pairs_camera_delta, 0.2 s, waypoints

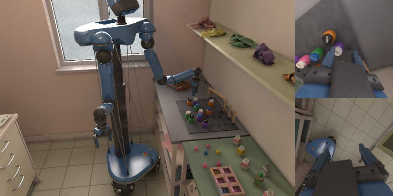R -287 294 1414, 2 90 44, -70 33 -63, 94. L 445 -46 2018, 2 86 51, 53 -44 72, 54. Base. Camera 1947, -2 -87 -50

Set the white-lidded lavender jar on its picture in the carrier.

R: position x=+0 y=+0 z=+0 | L: position x=+9 y=+16 z=-19 rotation rx=-0.4 ry=+0.6 rz=+0.0 | base forward=+0 left=+0 turn_left=+0.0
